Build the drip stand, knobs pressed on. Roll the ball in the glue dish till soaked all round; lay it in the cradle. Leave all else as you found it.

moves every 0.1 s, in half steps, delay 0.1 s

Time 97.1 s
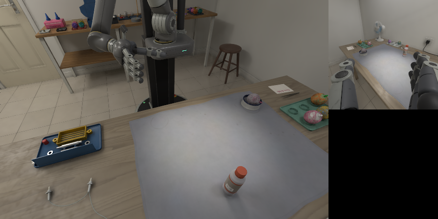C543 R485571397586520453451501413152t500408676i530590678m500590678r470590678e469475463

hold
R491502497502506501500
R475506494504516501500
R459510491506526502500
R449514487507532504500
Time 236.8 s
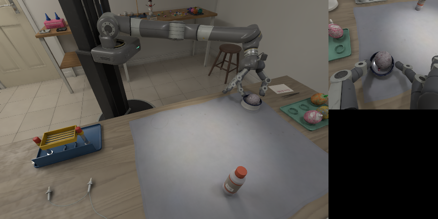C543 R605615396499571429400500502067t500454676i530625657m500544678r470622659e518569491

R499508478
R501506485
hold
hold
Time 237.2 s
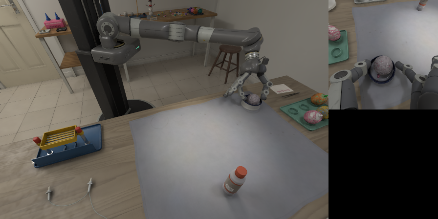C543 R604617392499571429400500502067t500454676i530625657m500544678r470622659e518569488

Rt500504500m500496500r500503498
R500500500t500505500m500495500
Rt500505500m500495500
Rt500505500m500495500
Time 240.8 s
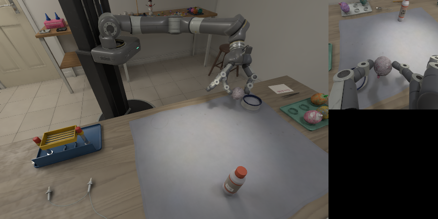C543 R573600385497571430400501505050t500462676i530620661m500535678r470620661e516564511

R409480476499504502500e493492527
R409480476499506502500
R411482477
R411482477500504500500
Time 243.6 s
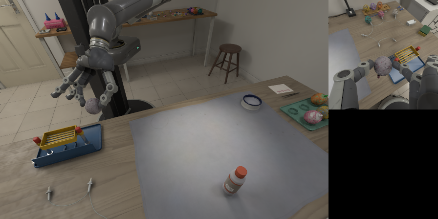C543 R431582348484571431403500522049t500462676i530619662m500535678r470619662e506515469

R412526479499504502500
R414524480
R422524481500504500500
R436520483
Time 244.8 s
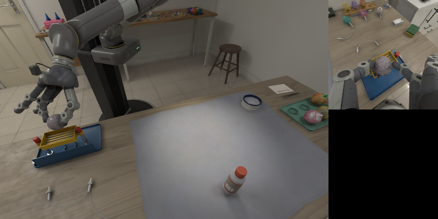C543 R403590341482571432403500526049t500462676i530619662m500535678r470619662e494516442

hold
hold
hold
hold
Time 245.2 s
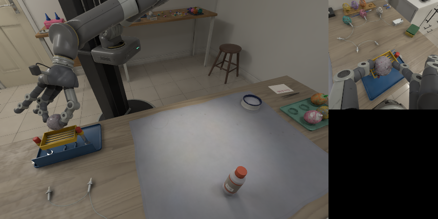C543 R403590341482571432403500526049t500462676i530619662m500535678r470619662e494516442

hold
hold
hold
hold
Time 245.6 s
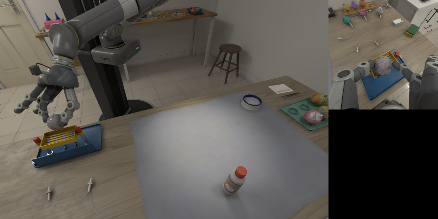C543 R403590341482571432403500526049t500462676i530619662m500535678r470619662e494516442

hold
hold
hold
hold
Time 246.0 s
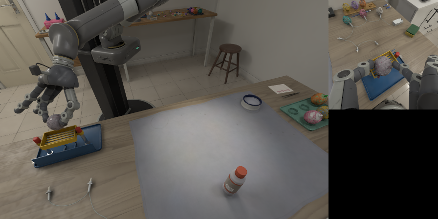C543 R403590341482571432403500526049t500462676i530619662m500535678r470619662e494516442

hold
hold
hold
hold
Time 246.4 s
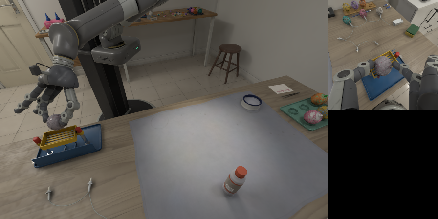C543 R403590341482571432403500526049t500462676i530619662m500535678r470619662e494516442

hold
hold
hold
hold
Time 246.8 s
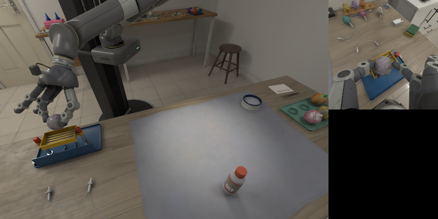C543 R403590341482571432403500526049t500462676i530619662m500535678r470619662e494516442

hold
hold
hold
hold
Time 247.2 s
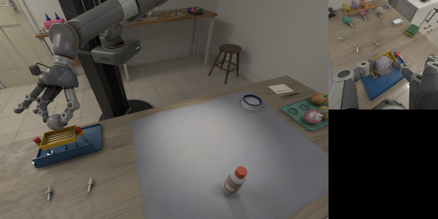C543 R403590341482571432403500526049t500462676i530619662m500535678r470619662e494516442

hold
hold
hold
hold
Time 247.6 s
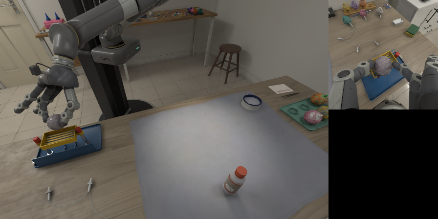C543 R403590341482571432403500526049t500462676i530619662m500535678r470619662e494516442

hold
hold
hold
hold
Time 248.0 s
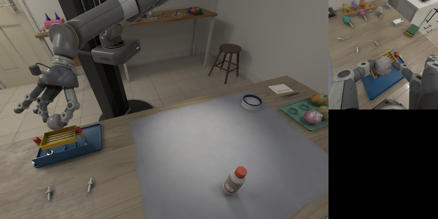C543 R403590341482571432403500526049t500462676i530619662m500535678r470619662e494516442

hold
R497508491
R494518481
R493526477
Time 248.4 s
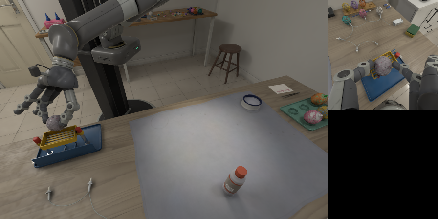C543 R403592339482571432403500526049t500462676i530619662m500535678r470619662e494517440

R494526481
R496522488
R498518493
R499514497
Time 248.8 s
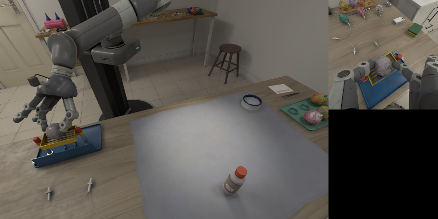C543 R402598336482571432403500526049t500462676i530619662m500535678r470619662e493521436

R500510500
hold
R499502502
hold
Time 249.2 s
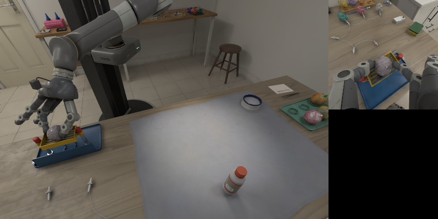C543 R402599336482571432403500526049t500462676i530619662m500535678r470619662e493522435

hold
Ri500503497r500503497
Ri500501499m500499500r500501499
Rt500499500i500501500m500501500r500501500
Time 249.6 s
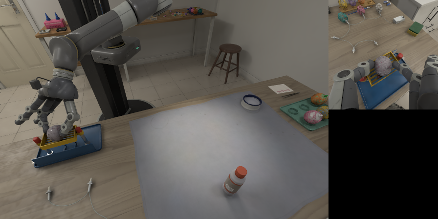C543 R402599336482571432403500526049t500462676i530617663m500535678r470617663e493522435

Rt500497500m500503500
Rt500496500m500504500
Rt500495500i500501500m500505500r500501500
Rt500489500i500503497m500512500r500503497
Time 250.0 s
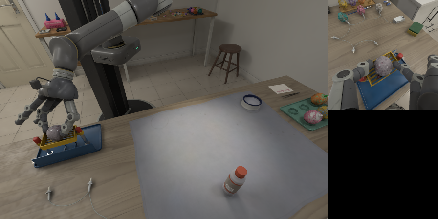C543 R401599336482571432403500526056t500459676i530619662m500538678r470619662e493522435

Ri500504497r500504497
Ri500504496r500504496
Ri500505496r500505496
Ri500505496m500501500r500505496
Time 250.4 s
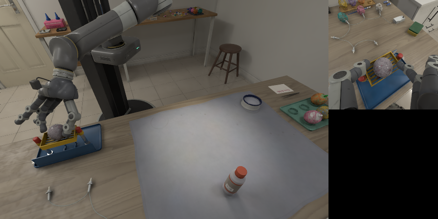C543 R401599336482571432403500526075t500450676i530620661m500548678r470620661e493522435

hold
R500498500
R502490507i500502498r500502498
R503482516
